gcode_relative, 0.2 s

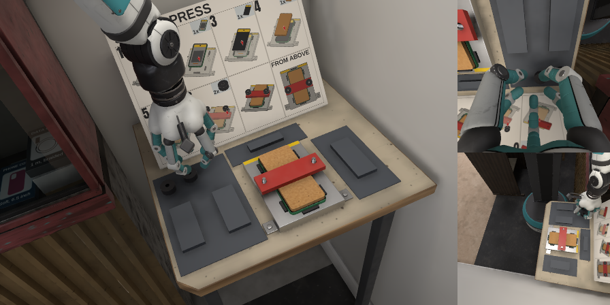R 447 307 76, 0 0 -100, -54 84 0, 42, tips 0 -31 146, 27 -9 146, 16 22 146, -17 23 146, -27 -9 146. Camera 423 -204 575, 13 69 -71, 92 -35 -17

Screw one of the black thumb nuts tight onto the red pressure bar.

G91 G1 X-7.8 Y5.2 Z-6.5 A-0.1 B0.0 C1.4 S43.3
M100 (thumb) 0.0 2.3 0.4
